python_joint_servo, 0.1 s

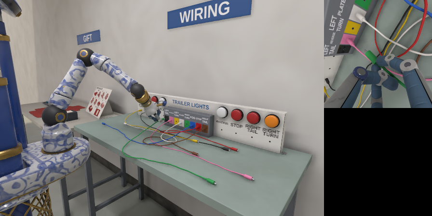R joints -3 30 -54 113 84 46 82, 533 -281 98, 64 -5 -76, -76 7 -65, 13, tips 0 26 111, 9 0 143, -8 0 143. Torso joints 500. Base. Camera -343 -999 426, 76 61 -22, 62 -78 -1
arm.servo_j([-0.047, 0.521, -0.945, 1.974, 1.466, 0.795, 1.423])
arm.gripper.move(0.013)
arm.move_thumb(0.000, 0.026, 0.111)
arm.move_index(0.009, 0.000, 0.143)
arm.move_middle(-0.008, 0.000, 0.143)
torso.move(0.500)
base.move(0.000, 0.000, 0.000)

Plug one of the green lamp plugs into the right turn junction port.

arm.servo_j([0.092, 0.658, -0.896, 1.786, 1.483, 0.879, 1.460])
arm.gripper.move(0.015)
arm.move_index(-0.010, -0.001, 0.131)
arm.move_middle(0.011, 0.000, 0.132)
